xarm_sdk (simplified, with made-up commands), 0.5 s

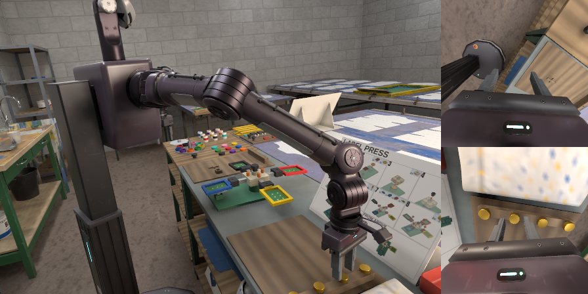R 217 -719 64, 0 0 -100, -99 15 0, 40. L 356 287 212, 0 0 -100, 100 5 0, 70. Base. Camera -350 -961 575, 63 72 -29, 73 -67 -9
right.set_servo_cartesian([216.8, -719.0, 64.4, -180.0, 0.2, -98.4])
right.set_gripper_position(309)
left.set_servo_cartesian([355.7, 286.9, 212.3, 180.0, -0.1, 93.0])
left.set_gripper_position(539)
base.move(0.0, 0.0, 0.0)

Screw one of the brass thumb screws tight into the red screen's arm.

right.set_servo_cartesian([217.3, -718.9, 45.1, -180.1, -0.1, -98.2])
left.set_servo_cartesian([355.7, 286.8, 212.4, 180.0, 0.0, 93.0])
left.set_gripper_position(544)
base.move(0.0, -0.1, 0.0)
